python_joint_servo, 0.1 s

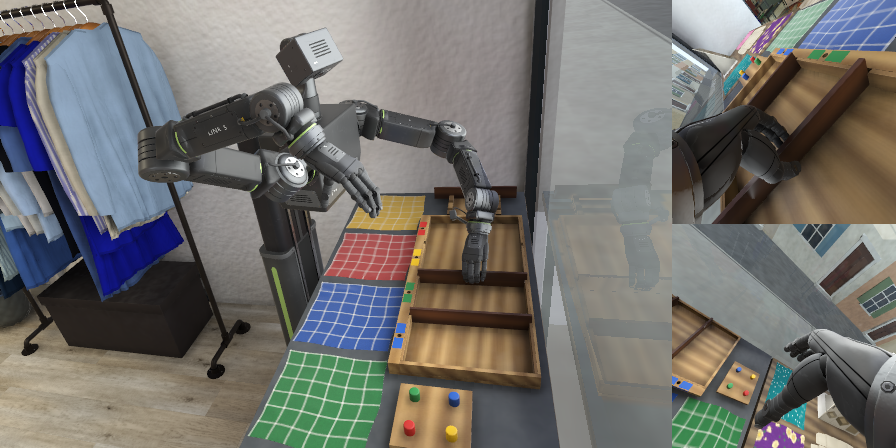R joints 37 128 -15 108 124 -67 6, 361 -440 473, 0 0 -100, 100 0 0, 81, tips 13 -10 103, 18 89 104, 3 90 105, -11 90 102, -24 88 86. L joints 70 25 -95 86 94 -44 -37, 478 -27 42, 1 1 -100, 1 100 1, 28, tips 13 -19 104, 18 -59 105, 3 -59 105, -10 -60 102, -23 -61 92. Torso joints 740. Base. Camera 692 -1072 844, -43 75 -49, 90 42 -15
right.servo_j([0.646, 2.227, -0.257, 1.893, 2.164, -1.177, 0.112])
right.gripper.move(0.081)
right.move_thumb(0.013, -0.010, 0.103)
right.move_index(0.018, 0.089, 0.104)
right.move_middle(0.003, 0.090, 0.105)
right.move_ring(-0.011, 0.090, 0.102)
right.move_little(-0.024, 0.088, 0.086)
left.servo_j([1.220, 0.429, -1.650, 1.503, 1.634, -0.773, -0.651])
left.gripper.move(0.028)
left.move_thumb(0.013, -0.019, 0.104)
left.move_index(0.018, -0.059, 0.105)
left.move_middle(0.003, -0.059, 0.105)
left.move_ring(-0.010, -0.060, 0.102)
left.move_little(-0.023, -0.061, 0.092)
torso.move(0.740)
base.move(0.000, 0.000, 0.000)

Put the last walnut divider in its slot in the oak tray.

left.servo_j([1.247, 0.440, -1.640, 1.535, 1.637, -0.794, -0.623])
left.gripper.move(0.029)
left.move_thumb(0.013, -0.018, 0.104)
left.move_index(0.018, -0.060, 0.105)
left.move_middle(0.003, -0.060, 0.105)
